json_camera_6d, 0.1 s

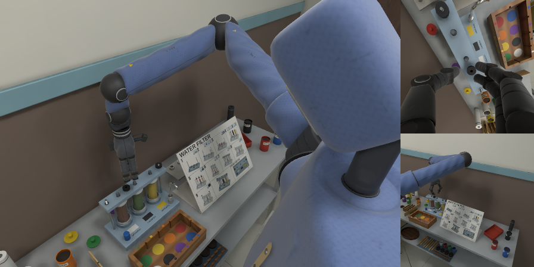R -273 147 1000, -2 81 58, 37 55 -75, 32, tips 0 -28 177, 15 27 178, -15 27 178. Base. Camera 1822, 2 -81 -58
{"arm": {"position": [-0.273, 0.147, 1.000], "rotation": [0.930, -0.195, 0.312, 0.367, 0.549, -0.751], "gripper": 0.032, "thumb": [0.000, -0.028, 0.177], "index": [0.015, 0.027, 0.178], "middle": [-0.015, 0.027, 0.178]}, "base": [0.000, 0.000, 0.000]}

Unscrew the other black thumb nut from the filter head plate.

{"arm": {"position": [-0.258, 0.138, 1.017], "rotation": [0.998, 0.050, -0.039, -0.060, 0.576, -0.815], "gripper": 0.032, "thumb": [0.000, -0.028, 0.176], "index": [0.015, 0.027, 0.178], "middle": [-0.015, 0.027, 0.178]}, "base": [0.000, 0.000, 0.000]}
